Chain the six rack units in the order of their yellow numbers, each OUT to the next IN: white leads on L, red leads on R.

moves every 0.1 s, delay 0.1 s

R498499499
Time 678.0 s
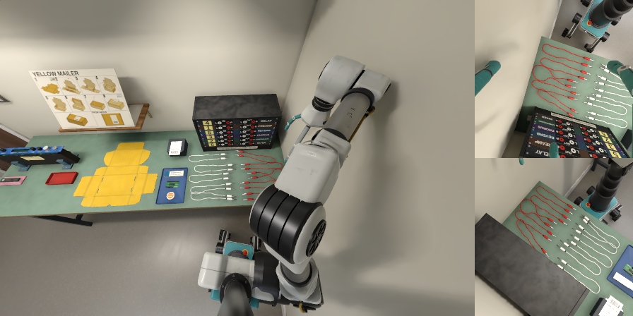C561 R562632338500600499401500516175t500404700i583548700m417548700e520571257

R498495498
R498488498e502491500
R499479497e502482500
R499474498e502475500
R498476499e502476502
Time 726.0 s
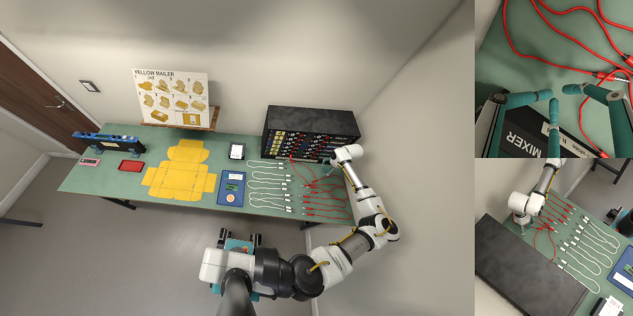C561 R648747367502599514400502503013t500492700i519511700m492505700e637670265

R453499523509528511500
R468503515508524509500
R481505508506519508500
R491504503504512505500
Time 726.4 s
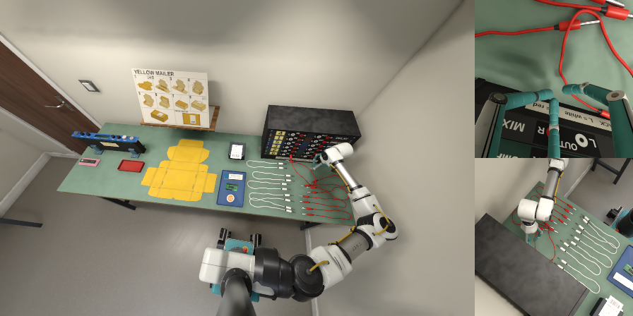C561 R634746375497597524406490532013t500492700i519511700m492505700e636671265

hold
hold
hold
hold
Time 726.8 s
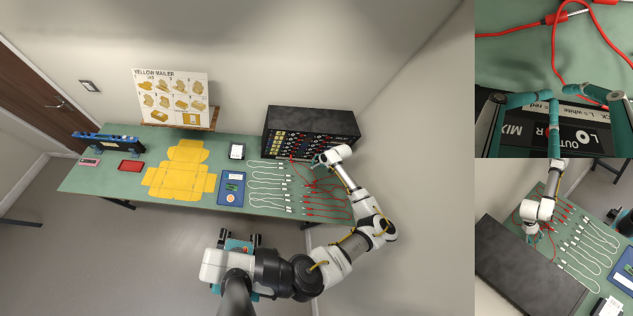C561 R632747376496596526409486539013t500492700i519511700m492505700e636673264

R495501497
R491503496
R489510497
R490516499
R493521502
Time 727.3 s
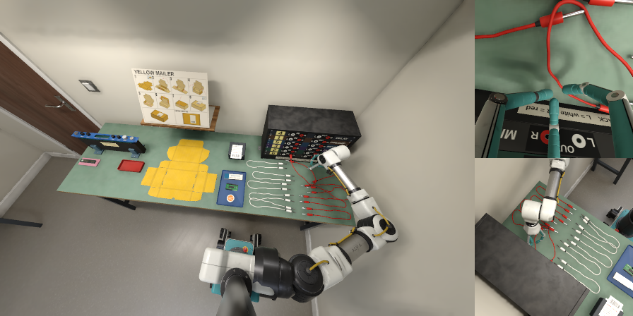C561 R630749375496596526409486539013t500492700i519511700m492505700e636673264

R495522504
R497519504
R498515503
R498509502
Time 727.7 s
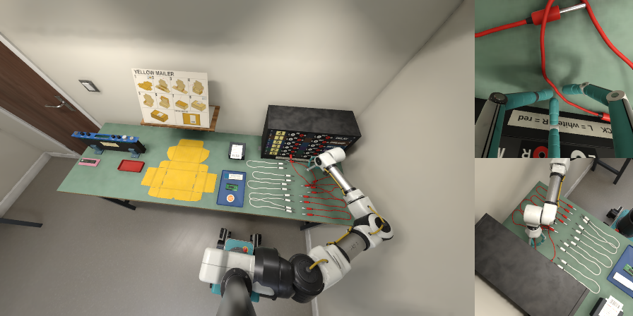C561 R629756377496596526409486538013t500492700i519511700m492505700e635676265

hold
Ri501501500
R499501500
Ri502503500
Ri502504501
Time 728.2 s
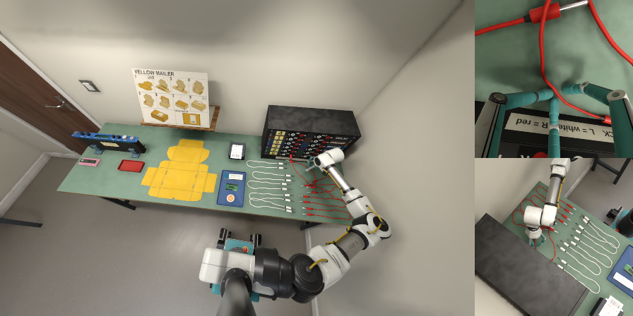C561 R629758377496596526409485538013t500492700i519510699m492505700e635677266

Rt500505500i497499501m505497500
R498500499
R497501499t500505500m505497500
Ri496498500
Rt500506500m506495499
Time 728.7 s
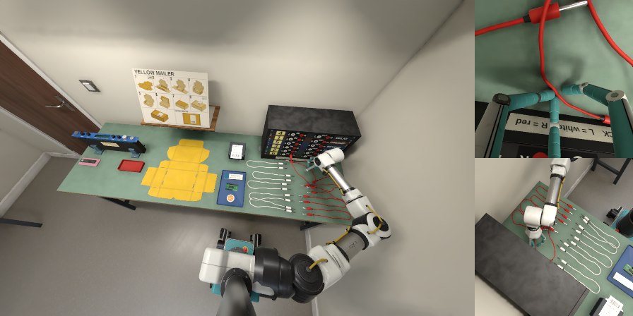C561 R629758377496596526409485538008t500495700i517510699m495504701e635677266

Rt500506499i496498500
hold
R499501499i497498501
Ri497498501
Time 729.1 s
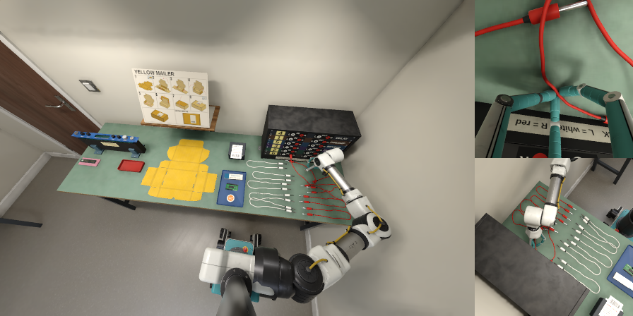C561 R629758377496596526409486538004t500497701i514508699m496505702e635677266

Ri496498500
Ri495497500
hold
R500496499500501500500
R500491497499503500500i495497500
R501482494497506500500
R500472491496510500500i494497499
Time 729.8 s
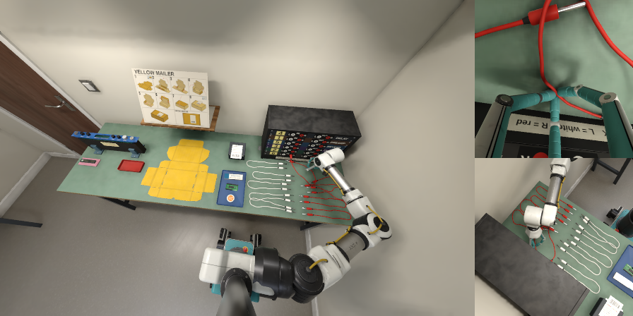C561 R629757376496597526410485540002t500496701i511506701m496504702e635677266

R499464487494518500500i493496499
R499460483492526501500t500507497i493496497m509493495e502484501
R497460481492533502500t500517492i481490491m521486489e502484501
R495464479492537502500t500526488i470484485m532480482
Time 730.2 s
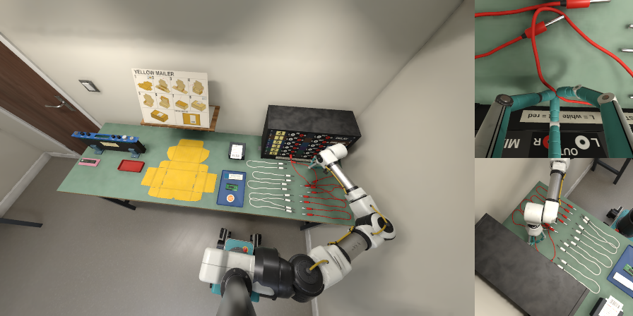C561 R629747372500598520420488558001t500496701i510505701m496504702e636674265

R493471478493539502500t500529486i467481482m535478479
R492477478494540502500
R491483479495540501500
R490488479495539501500
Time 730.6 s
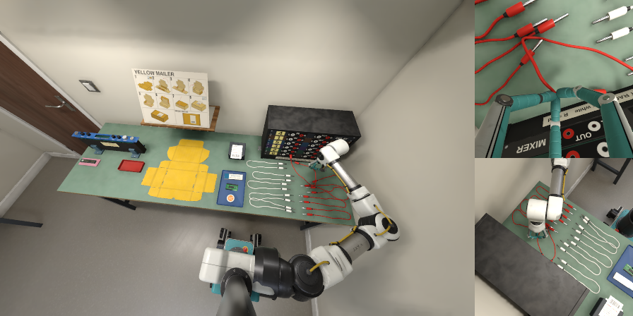C561 R628738365504599512451492587000t500498700i509506700m497505701e636670265

R490492481496536500500
R490495483497532500500
R492497486498526499500
R493499489498520499500
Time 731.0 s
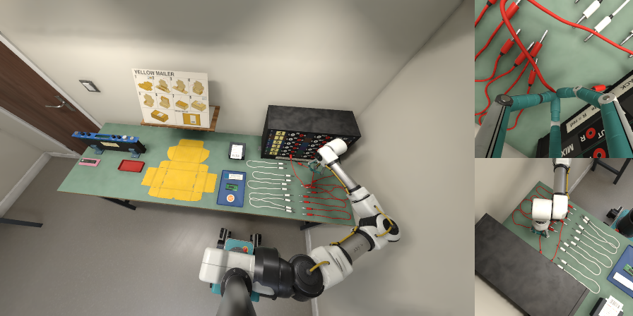C561 R625736359507600506488495599000t500499699i509506700m497505701e637670265

R495499493499513500500
R497499496499507500500
R498499498
Re501496500
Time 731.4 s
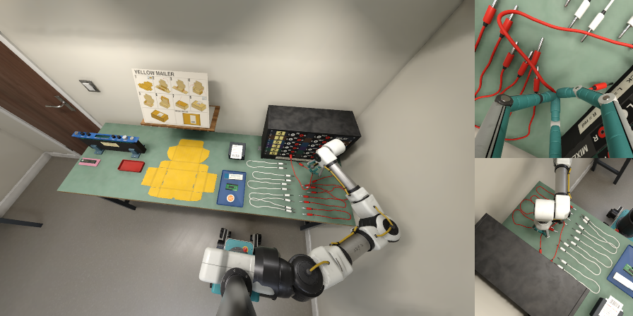C561 R624736357508600503502497600000t500499699i509505700m497505701e637670264

hold
hold
hold
hold
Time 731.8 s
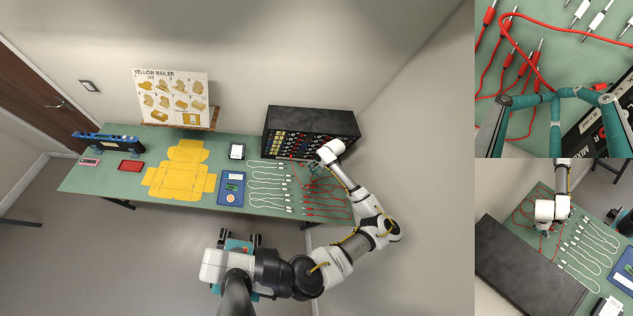C561 R624736357508600503503497600000t500499699i509505700m497505701e637669264

hold
R497502497501500500500
R495506495501499500500
R492511493502497499500
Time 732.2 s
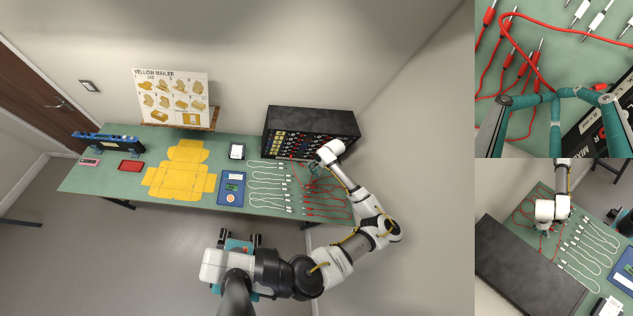C561 R624736357508600503502497600000t500499699i509505700m497505701e637669264

R490516491503495499500
R488521490504493498500
R487526488505492498500
R486529488505491498500
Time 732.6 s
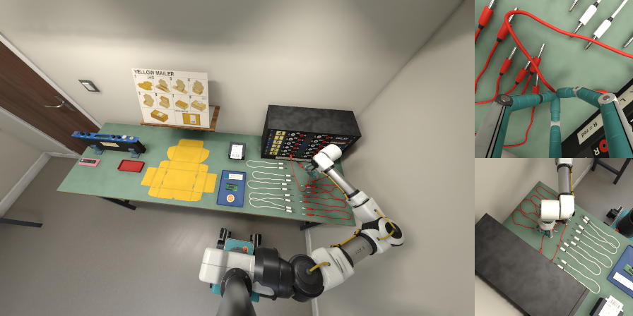C561 R622741355509599506498494600000t500499699i509505700m497505701e638670261

R487531489505490498500
R489529492505490498500
R492526494505491497500
R494521496504492498500
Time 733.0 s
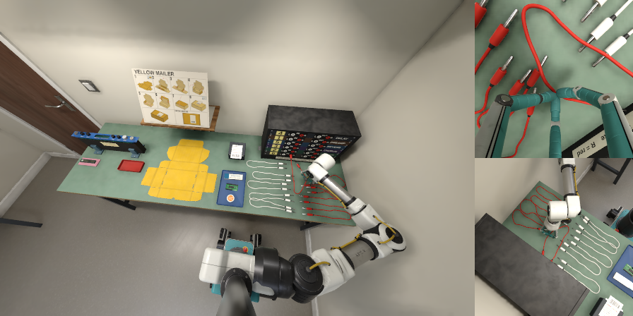C561 R618752352511599513486488598000t500499699i509505700m497505701e640673256

R495516497504494498500
R497510498503496499500
hold
hold
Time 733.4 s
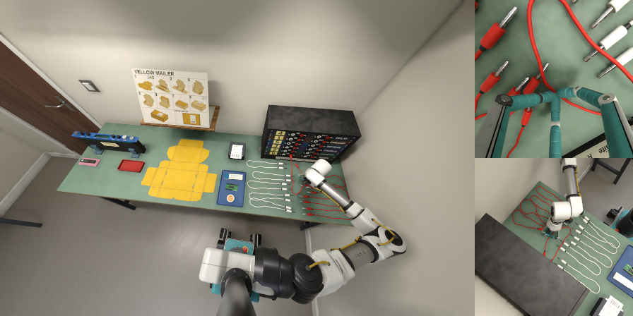C561 R617757352511598518480485597000t500499699i509505700m497505701e640675253

hold
hold
Rt500497499i498498497m505494495
Rt500493500i507504499m495500498
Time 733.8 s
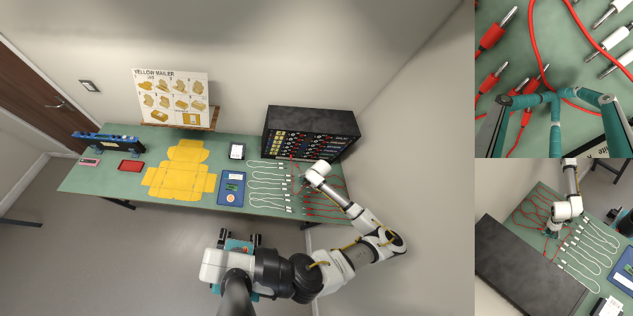C561 R617757352511598518479484597000t500499699i509505700m497505701e640675253

Rm496500498
Ri508507501
hold
hold
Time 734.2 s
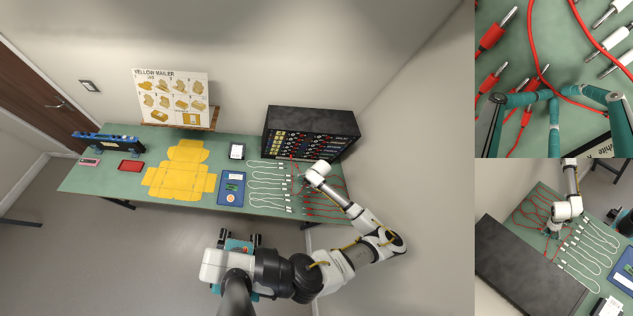C561 R617757351511598518479484597012t500492699i517510699m493504699e640675253

hold
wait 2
R499496501500497500500
R498494502499494500500
R498491505499490501500
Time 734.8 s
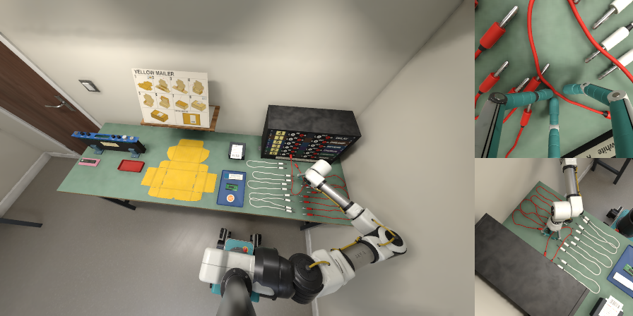C561 R617757352511598518479484596013t500492699i519511699m493505699e640675253

R497490507499487501500
R497488512500483502500
R496487517500480502500
R495487523500477502500
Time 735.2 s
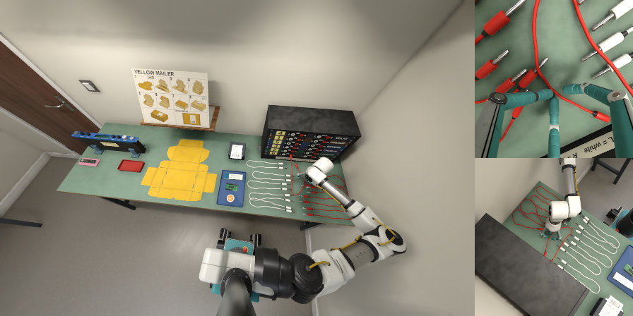C561 R616754355507598519464485592013t500492699i519511699m493505699e640674254

R494488528500476502500
R492491533501476502500
R492492536502477502500e489501528
R492494536502478502500e488500528
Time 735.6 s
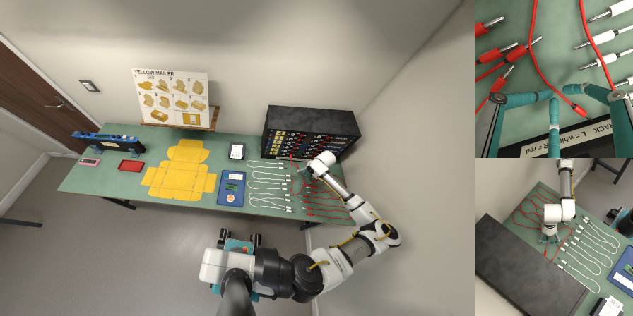C561 R614751364499598520442484580013t500492699i519511699m493505699e638674259

R493496534502481501500
R494497529502485501500
R495499523502489500500
R496498515501493500500
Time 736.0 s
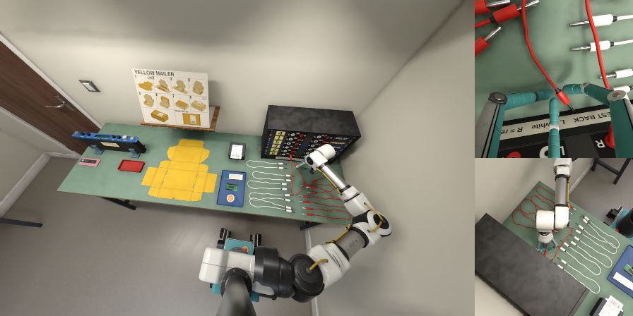C561 R612751375493598520428481566013t500492699i519511699m493505699e634675268

hold
hold
hold
hold
R500504497
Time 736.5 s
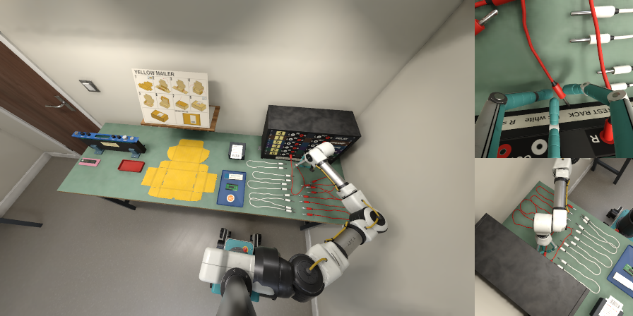C561 R611751378493598521425481563013t500492699i519511699m493505699e633675272

R501509494500499500500
R502515493
R502517493
R501517494
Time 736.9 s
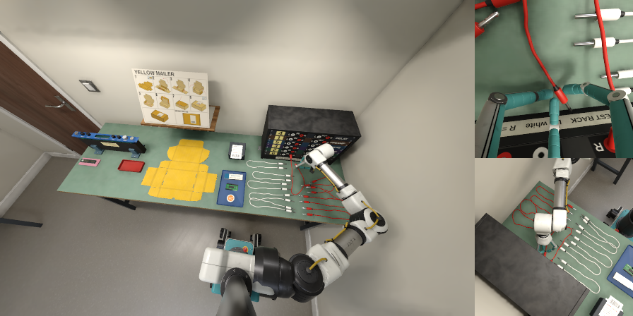C561 R612754376492598521424481562013t500492699i519511699m493505699e633676271

R500514496
R499508497
hold
hold
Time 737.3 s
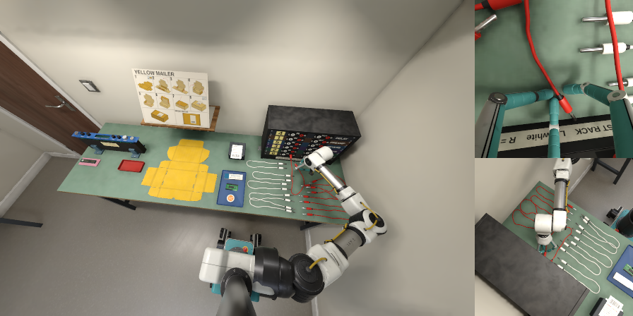C561 R612758375492598521424481562013t500492699i519511699m493504699e633678270

Rt500502500i498499500m502499500
R497501499t500504500i496498500m503498500
Rm503498500
Rt500504500i496497500m504497500
Rt500503500i496497500
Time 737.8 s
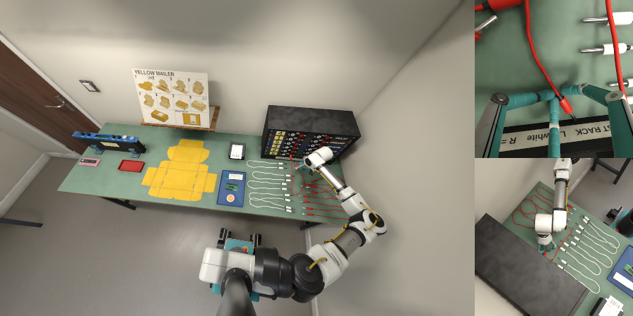C561 R612758375492598521424481562008t500495699i516509699m494504700e633678270

Ri496497500
R497501499t500503500i496498500
Rt500505500i495498500m506496499
Rt500506500i499500500
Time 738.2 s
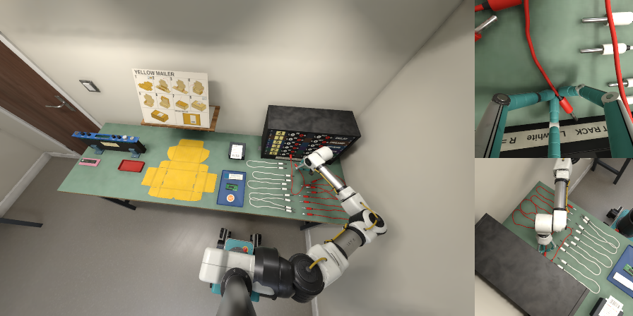C561 R612758375493598521424481562004t500495700i513507700m495504700e633678270

Rt500503499i498499499m503497498
R497501499t500512495i485491494m516490492
R498495496501501498500t500521490i473484488m527483485
R500486492501502495500t500527487i467480483m534479480
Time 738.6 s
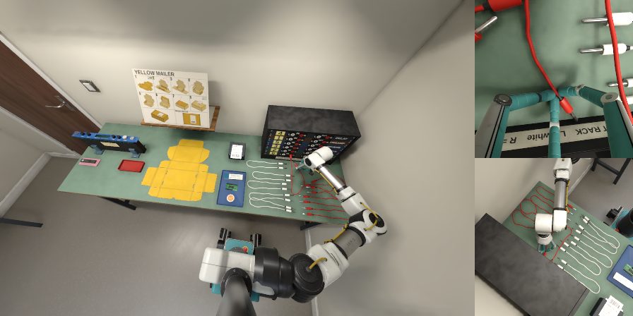C561 R612758375493598521424481562003t500496700i512507700m496504701e633678270

R506473485501504491500i468481483
R511462479501506488500
R516451473502509485500
R519442470503511483500
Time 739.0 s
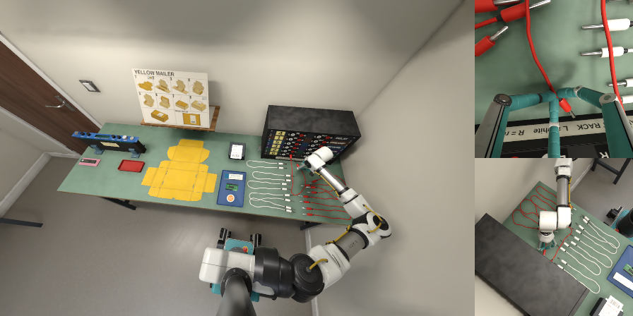C561 R614752372501598522425486565000t500498699i509506699m496503700e635676266

R520433469503513481500e512476480
R520426471504515480500
R515423478504517481500
R511423488505518482500
